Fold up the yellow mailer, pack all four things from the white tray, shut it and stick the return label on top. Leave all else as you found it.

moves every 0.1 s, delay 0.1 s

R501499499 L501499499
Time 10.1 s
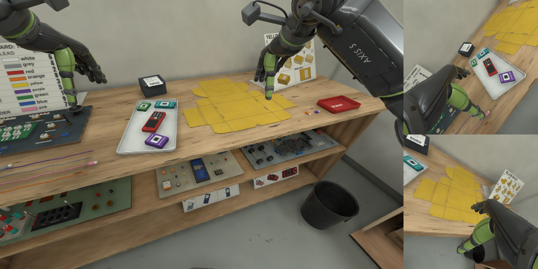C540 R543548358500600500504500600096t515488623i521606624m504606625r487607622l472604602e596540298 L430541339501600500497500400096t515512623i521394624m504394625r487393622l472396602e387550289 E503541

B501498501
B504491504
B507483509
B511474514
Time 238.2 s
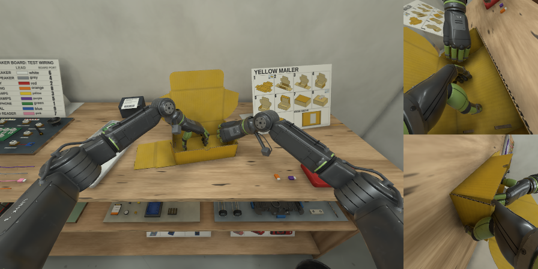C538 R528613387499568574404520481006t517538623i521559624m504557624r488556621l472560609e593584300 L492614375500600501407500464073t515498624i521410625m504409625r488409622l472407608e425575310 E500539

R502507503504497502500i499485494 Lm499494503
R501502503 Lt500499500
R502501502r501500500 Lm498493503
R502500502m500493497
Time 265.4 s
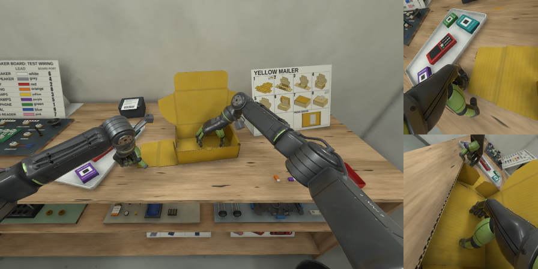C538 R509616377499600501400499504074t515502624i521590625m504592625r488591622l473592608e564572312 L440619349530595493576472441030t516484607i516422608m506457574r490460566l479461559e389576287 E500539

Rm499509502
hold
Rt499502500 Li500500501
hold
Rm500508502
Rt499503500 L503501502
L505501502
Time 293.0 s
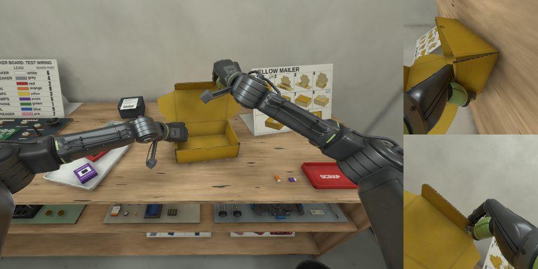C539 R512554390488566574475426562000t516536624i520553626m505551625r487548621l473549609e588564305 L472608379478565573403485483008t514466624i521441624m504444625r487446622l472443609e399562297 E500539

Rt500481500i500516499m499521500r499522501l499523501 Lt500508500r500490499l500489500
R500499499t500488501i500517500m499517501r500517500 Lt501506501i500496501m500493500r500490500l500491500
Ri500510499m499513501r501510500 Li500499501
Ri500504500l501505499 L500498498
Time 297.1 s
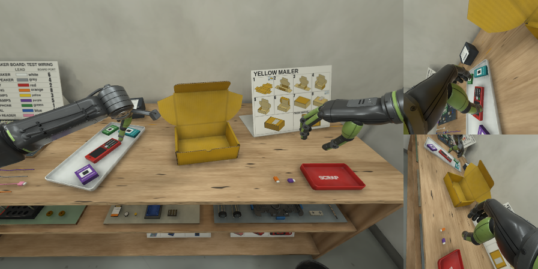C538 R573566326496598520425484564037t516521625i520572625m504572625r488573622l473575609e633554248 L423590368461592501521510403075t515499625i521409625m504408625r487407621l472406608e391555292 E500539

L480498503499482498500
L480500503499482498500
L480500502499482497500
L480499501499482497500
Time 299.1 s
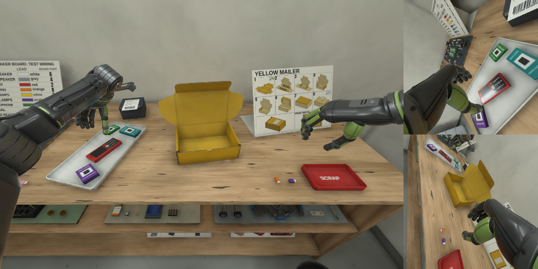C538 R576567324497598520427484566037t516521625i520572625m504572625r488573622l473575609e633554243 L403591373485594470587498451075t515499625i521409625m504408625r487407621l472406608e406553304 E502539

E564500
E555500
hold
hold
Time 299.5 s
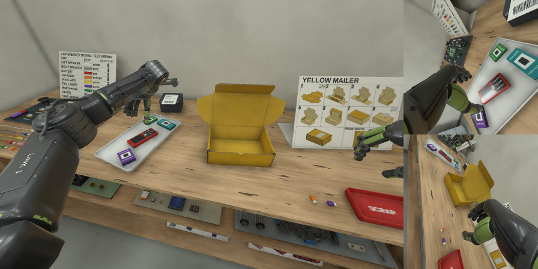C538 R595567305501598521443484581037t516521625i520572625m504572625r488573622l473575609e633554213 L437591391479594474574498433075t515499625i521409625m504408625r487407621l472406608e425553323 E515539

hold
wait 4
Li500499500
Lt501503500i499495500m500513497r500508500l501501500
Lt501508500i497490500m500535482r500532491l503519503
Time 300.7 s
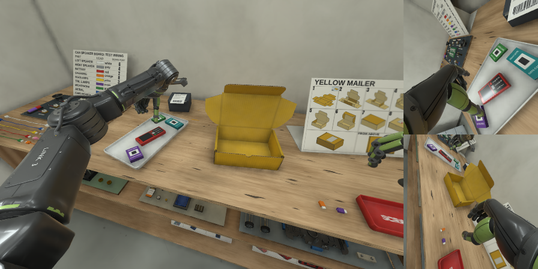C538 R597567302502598521445484582037t516521625i520572625m504572625r488573622l473575609e632554209 L442590393478594474572498431070t515510624i516395624m506455583r490460581l479460587e428553325 E516539

Lm500501496r500500495l500499486
Lr500499495l500499496
Ll500499498
hold
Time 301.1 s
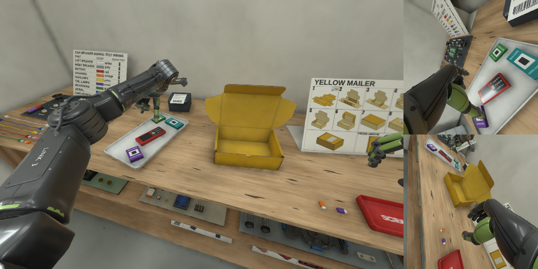C538 R597567302502598521445484582037t516521625i520572625m504572625r488573622l473575609e632554209 L442590393478594474572498431072t515512623i516394624m506456575r490460569l479462562e428553325 E516539

hold
hold
L494520499500499500500t500492502i500504502
L490540499t500484502i500512502
L489544499501499500500t500485501
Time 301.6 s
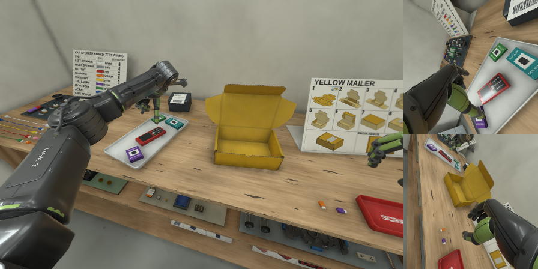C538 R597567302502598521445484582037t516521625i520572625m504572625r488573622l473575609e632554209 L440597393478594474573498431067t515508624i516397625m506456574r490460566l479461560e426558325 E516539

L492536499501499500500t500498501i500504501
L496526499t500493501i500509501m500500498r500500498l500500498
L498518499t500498500i500503500m501500500r500500499l500500499
L500515499t500501499i500501499m500500501r499500500
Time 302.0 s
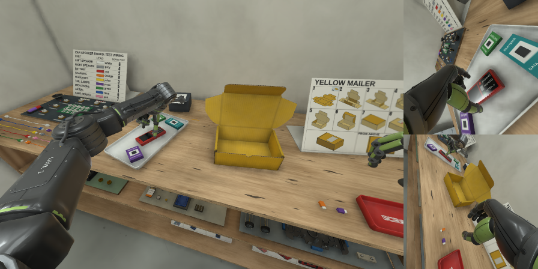C538 R597566302502598521445484582037t516521625i520572625m504572625r488573622l473575609e633554209 L438610393478594474573499432053t515500625i516406626m506456574r490460566l479461560e425563324 E516539

L500513499t500502499i500499499m500500501r500500501
L499507499i499500500
L499502499t500491500i500509500m500500498r500500499l501500499
Lt500483500i500517500m500500497r500500497l501500497
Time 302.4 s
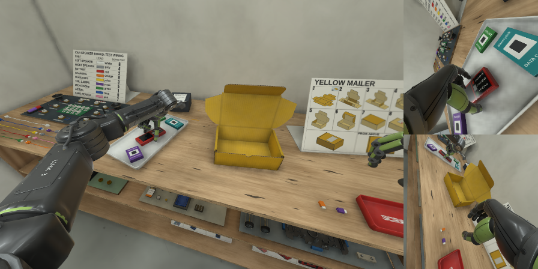C538 R597567302502598521445484582037t516521625i520572625m504572625r488573622l473575609e632554209 L438616392478594474573499432050t515498625i515409626m506456575r490460566l478461559e425566324 E516539

Lt500479499i501521499m500500497
Lt500504500i500502500m500500501r500500501l500500502
L500499500t500501499i500503499l500500503
Lt500492499i501511499m500501500r500499500l500500501
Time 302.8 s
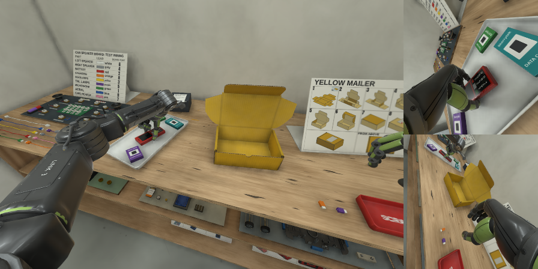C538 R597567302502598521445484582037t516521625i520572625m504572625r488573622l473575609e632554209 L438616393478594475573499432036t515489625i515419626m506456573r490460564l479461558e425566324 E516539

Lt501481497i502518497m500500497r500500497l501500497
Lt501480497i502519497l501500497
Lt501478497i502522496m500500497r500500497l501499497
Lm500500497r500500497l500500498
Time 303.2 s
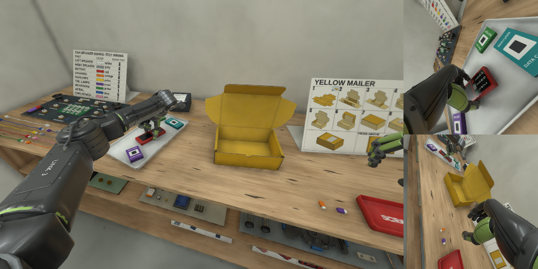C538 R597567302502598521445484582037t516521625i520572625m504572625r488573622l473575609e632554209 L438616393478594474573499432033t515487624i515421625m506457571r490460563l479461557e425566324 E516539

Lm500500497l500500498
Lm500500497r500500497l500500498
hold
Lm500500497r500499497l500499498
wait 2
L499486497m500499498r499499499l500499499e496490499
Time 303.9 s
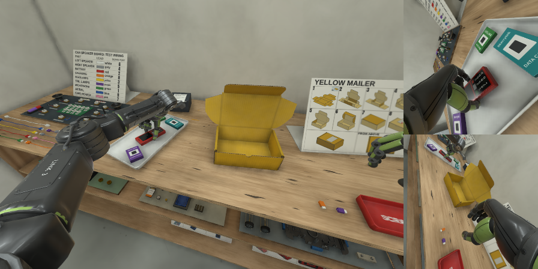C538 R597567302502598521445484582037t516521625i520572625m504572625r488573622l473575609e632554209 L438616393478594474573499432033t515487624i514422625m506456565r490459557l479460552e425566324 E516539

L499472495
L499462493
L498458491r500498499l500499499
L498454490
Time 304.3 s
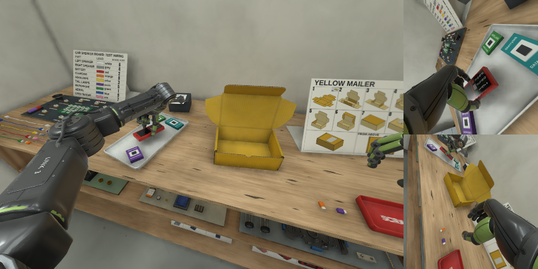C538 R597567302502598521445484582037t516521625i520572625m504572625r488573622l473575609e632554209 L438607391478594475573499432033t515487624i514422625m506456563r490458556l478459551e423562323 E516539

L499456489500501500500
L502465490500504500500
L505475492499508500500
L506487495499510500500
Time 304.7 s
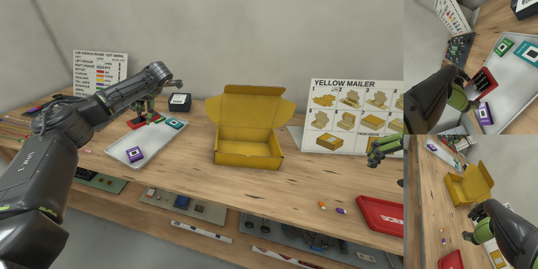C538 R597567302502598521445484582037t516521625i520572625m504572625r488573622l473575609e632554209 L438589387477594476571499430033t515487624i514422625m506455563r490457556l478458551e419555322 E516539

L506495497500510500500e494495497
L506499497500510500500
L506499496500509499500
L507498496500509499500
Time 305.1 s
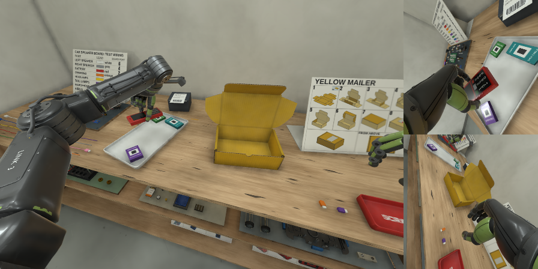C538 R597566302502598520445484582037t516521625i520572625m504572625r488573622l473575609e633554210 L440585385473594479560499420033t515487624i514422625m506455563r490457556l478458551e416551321 E516539

L506500497500510500500
L506500497500510500500
L506499496500509499500
L507498496500510499500
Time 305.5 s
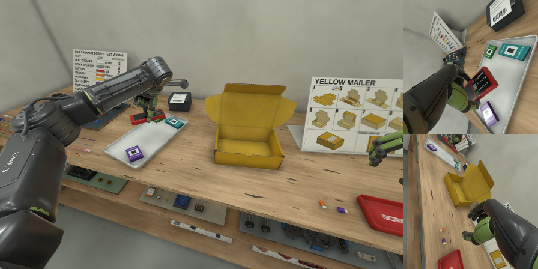C538 R597566302502598521445484582037t516521625i520572625m504572625r488573622l473575609e633554210 L443585385471594483547499412033t515487624i514422625m506455563r490457556l478458551e414552320 E516539

L506498497500510500500
L505499497500509500500
L506499496500509500500
L506499496501510500500
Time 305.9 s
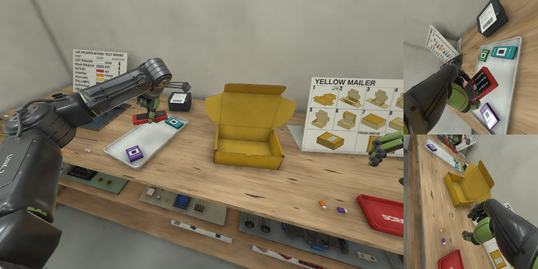C538 R597566302502598521445484582037t516521625i520572625m504572625r488573622l473575609e633554210 L446585384469594487534498406033t515487624i514422625m506455563r490457556l478458551e412552319 E516539

L505499497500510500500
L505499497500509499500
L506499496500509499500
L506499496500510500500
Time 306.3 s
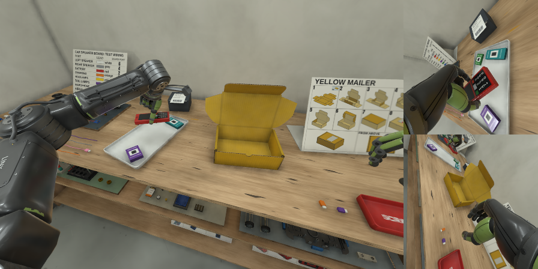C538 R597566302502598521445484582037t516521625i520572625m504572625r488573622l473575609e633554210 L449585383468594492519499402033t515487624i514422625m506455563r490457556l478458551e409553317 E516539

L506499496500510500500
L506499497500510500500
L505499497500509500500
L505498497500509499500
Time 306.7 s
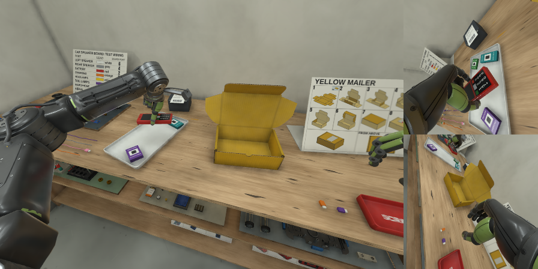C538 R597566302502598521445484582037t516521625i520572625m504572625r488573622l473575609e633554210 L452585382467594497504498400033t515487624i514422625m506455563r490457556l478458551e407554316 E516539

L505498497500510499500e495497497
L506498497501510500500
L506499496501510500500
L506500496500509500500
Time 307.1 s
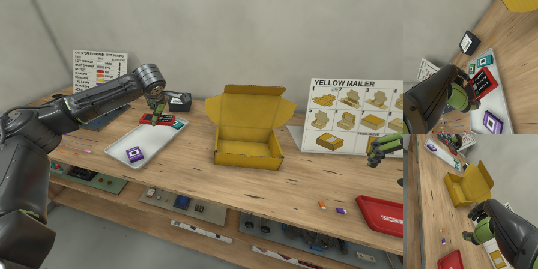C538 R597567302502598521445484582037t516521625i520572625m504572625r488573622l473575609e633554209 L454586381467594503489499401033t515487624i514422625m506455563r490457556l478458551e405554315 E516539

L505498497500509499500
L506498497500510499500
L506499496500510500500
L506499496500510500500t500478497i503521496m500499500
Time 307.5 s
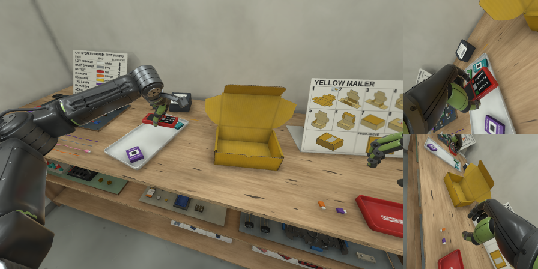C538 R597567302502598521445484582037t516521625i520572625m504572625r488573622l473575609e633554209 L458586380468594508473499404033t515487624i514422625m506455563r490457556l478458551e403555313 E516539

L505499496500509500500
L505499496500509500500
L506498496500510500500
L505498496500510500500
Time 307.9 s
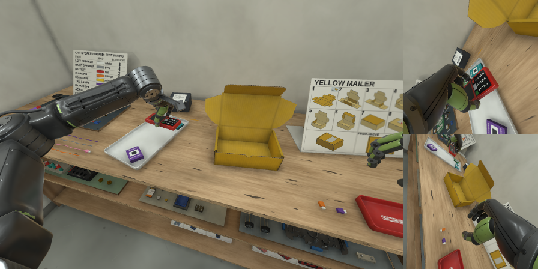C538 R597567302502598521445484582037t516521625i520572625m504572625r488573622l473575609e633554209 L460586379469594512461499408034t514487625i515422625m506455563r490457556l478458551e401555313 E516539

L505499496500510499500
L506499497500509499500
L506499497500509500500
L506499496500510500500
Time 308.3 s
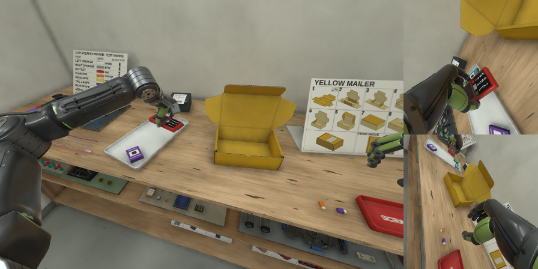C538 R597567302502598521445484582037t516521625i520572625m504572625r488573622l473575609e633554209 L463586378472594517446499416034t514487625i515422625m506455563r490457556l478458551e400556312 E516539

L505498496501510500500
L505498496501509500500
L505498497500509499500t502479497
L505499497500510499500
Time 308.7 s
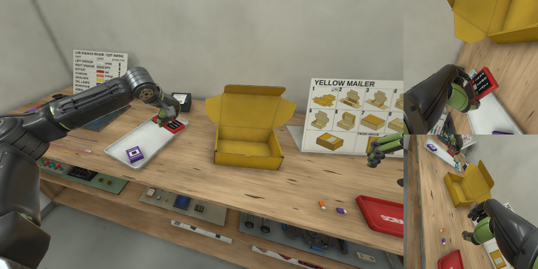C538 R597567302502598521445484582037t516521625i520572625m504572625r488573622l473575609e633554209 L466586377474594522434499425034t514487625i515422625m506455563r490457556l478458551e399557311 E516539

L505499497500510500500
L506499496500510500500
L506499496500510500500e498498499
L505499497500509500500e498498500
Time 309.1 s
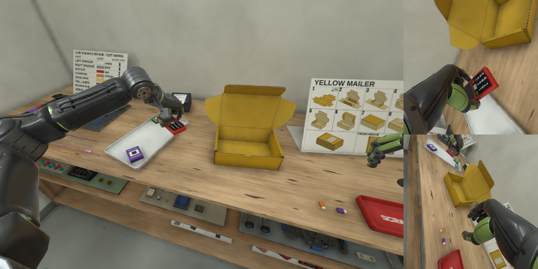C538 R597567302502598521445484582037t516521625i520572625m504572625r488573622l473575609e633554209 L469586377478594525423499436034t515487625i515422625m506455563r490457556l478458551e398557310 E516539

L504499497500509500500e498500499
L505499496500510499500e498501499
L505498497500510499500t503478497
L505499497500509500500
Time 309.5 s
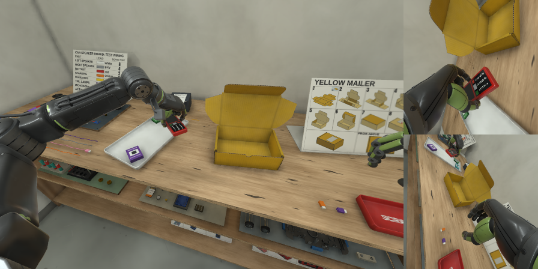C538 R597566302502598521445484582037t516521625i520572625m504572625r488573622l473575609e633554209 L471586376483594528415500448034t515487625i515422625m506455563r490457556l478458551e398556310 E516539

L506499497500509500500
L506499497500510500500
L505499496500510500500
L505499497500510500500
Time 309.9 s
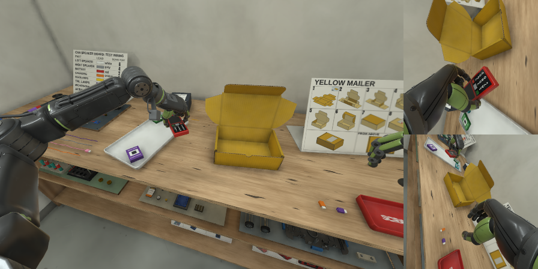C538 R597566302502598521445484582037t516521625i520572625m504572625r488573622l473575609e633554209 L474586375486594530409499459034t516487625i515422625m506455563r490457556l478458551e399557310 E516539

L505498497500510500500
L505499497500509500500
L505499497500509499500
L505499496500510499500
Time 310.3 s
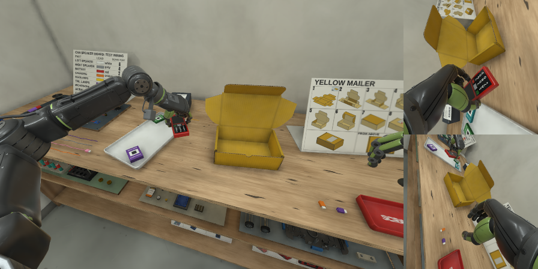C538 R597566302502598521445484582037t516521625i520572625m504572625r488573622l473575609e633554209 L477586374491594532404499473034t516487625i515422625m506455563r490457556l478458551e399558311 E516539

L505498496500510500500
L505498497501509500500
L506499497501510500500
L509499495500513500500
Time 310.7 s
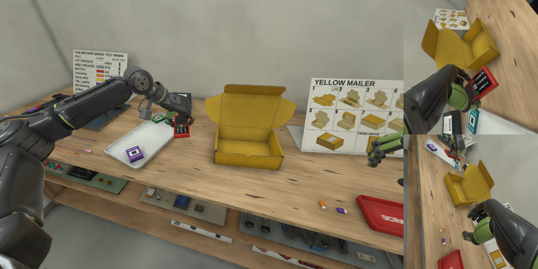C538 R597567302502598521445484582037t516521625i520572625m504572625r488573622l473575609e633554209 L479586373496594533401500488034t516487625i515422625m506455563r490457556l478458551e401558312 E516539

L513499495500515500500
L522500494500513500500
L531501493500508500500e519498512
L538501493500504501500
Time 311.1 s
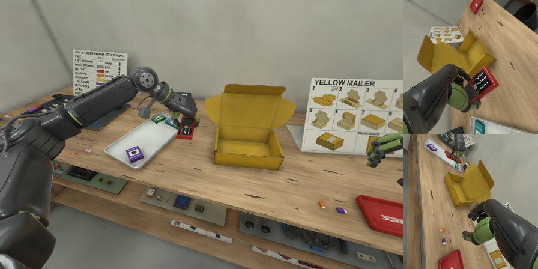C538 R597566302502598521445484582037t516521625i520572625m504572625r488573622l473575609e633554209 L487586372503594533400500508034t516487625i515422625m506455563r490457556l478458551e405560315 E516539

L543502493t500479496
L546503493
L547502494
R499498499 L545503496501500500500e535497512
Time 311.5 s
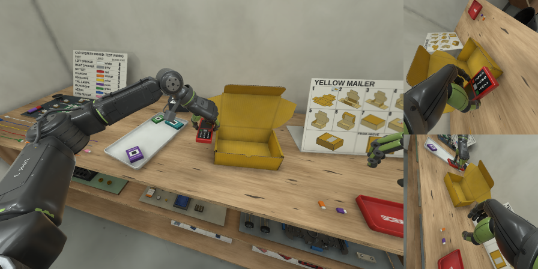C538 R597567302502598521445484582037t516521625i520572625m504572625r488573622l473575609e632554209 L505588369503594533401499512034t516487624i515422625m506455563r490457556l478458551e418559322 E516539

L542504497e534495510
L539504498
L535504498500500500500
L520501499
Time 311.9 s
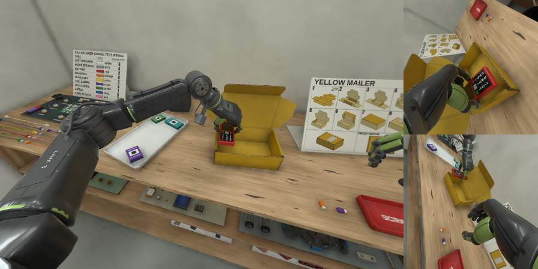C538 R597566302502598520445484582037t516521625i520572625m504572625r488573622l473575609e632554209 L525590368502594533401498512034t515487624i515422625m506455563r490457556l478458551e433558326 E516539

L505500499
hold
hold
hold
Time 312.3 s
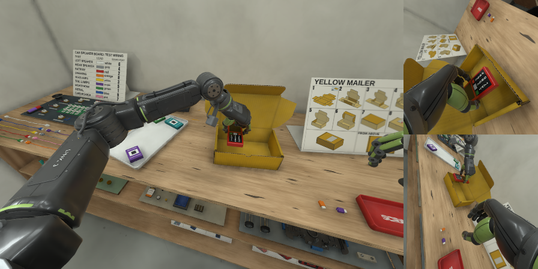C538 R597566302502598521445484582037t516521625i520572625m504572625r488573622l473575609e632554209 L530591368502594533401498512034t515487624i515422625m506455563r490457556l478458551e438558327 E516539

hold
L499499500
L499500501
hold
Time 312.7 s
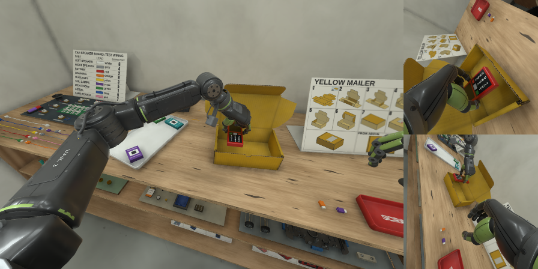C538 R597566302502598521445484582037t516521625i520572625m504572625r488573622l473575609e632554209 L530591368502594533401498512034t515487624i515422625m506455563r490457556l478458551e438558327 E516539

L499499500
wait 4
L498498500
L497498500t502479497
hold
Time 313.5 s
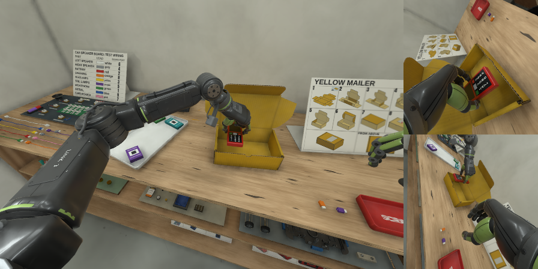C538 R597566302502598521445484582037t516521625i520572625m504572625r488573622l473575609e632554209 L530591369502594533401498512034t515487624i515422625m506455563r490457556l478458551e438558327 E516539

hold
hold
L501516501
L502533503501500500500
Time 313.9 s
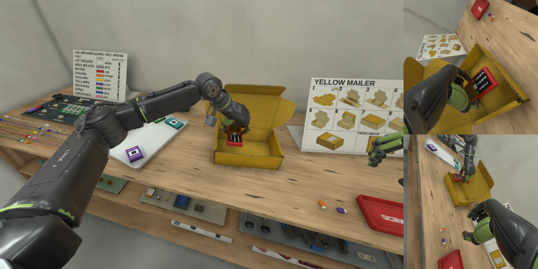C538 R597566302502598521445484582037t516521625i520572625m504572625r488573622l473575609e632554209 L530591369502594533401498512034t516487624i515422625m506455563r490457556l478458551e438558327 E516539

L500539502
L499534501
L498528500
L499520499
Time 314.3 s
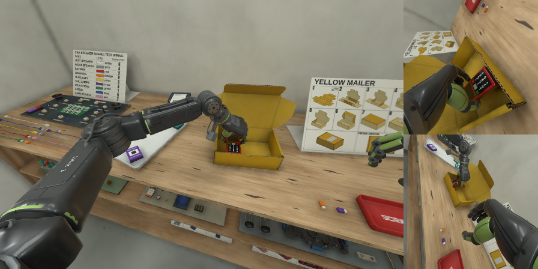C538 R597566302502598521445484582037t516521625i520572625m504572625r488573622l473575609e632554209 L530609370502594534401498512034t516487624i515422625m506455563r490457556l478458551e438568326 E516539

L498515499
L498511498e499504499
L498505499e500500500
Le500499500
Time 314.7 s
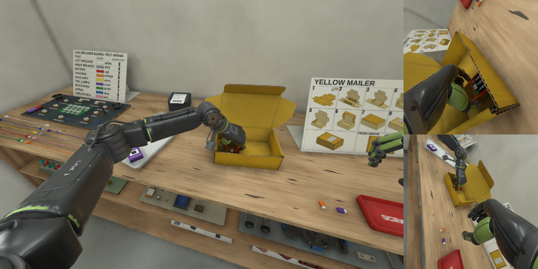C538 R597566302502598521445484582037t516521625i520572625m504572625r488573622l473575609e632554209 L530615370502594534401498512034t516487624i515422625m506455563r490457556l478458551e438570326 E516539

hold
hold
Lt500489499i500511499
L499499500t500501500i500501500
Lt500502500i500498500
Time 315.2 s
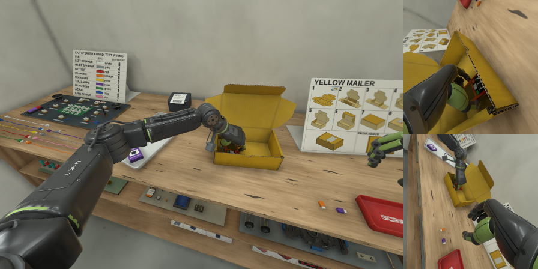C538 R597567302502598521445484582037t516521625i520572625m504572625r488573622l473575609e632554209 L530616370502594534401498512034t516487624i515422625m506455563r490457556l478458551e438570326 E516539

Lt500504500i501496500
Lt500506500i501492500m500501503r500501502l500501501
Lt499505500i500493500m500501506r500504504l501503503
L499499499t499502500r500501505l500501504
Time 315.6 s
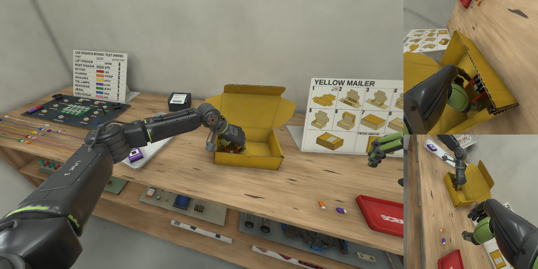C538 R597567302502598521445484582037t516521625i520572625m504572625r488573622l473575609e632554209 L530616370502594534401498512041t516492624i516417626m506455563r490457556l478458551e438570326 E516539

Li499499500m500500506r500501503l501502504
Lm500500505r500499505l501501506
Lt500499500m500501505
Ll500499503
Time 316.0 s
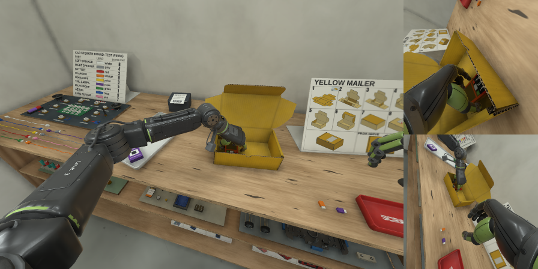C538 R597567302502598521445484582037t516521625i520572625m504572625r488573622l473575609e632554209 L530616370502594534401498512044t515494624i515413625m506456572r490459563l479461557e438570326 E516539

Lr500500502l500500501
hold
L499492499r500501501
L499479499r500501501
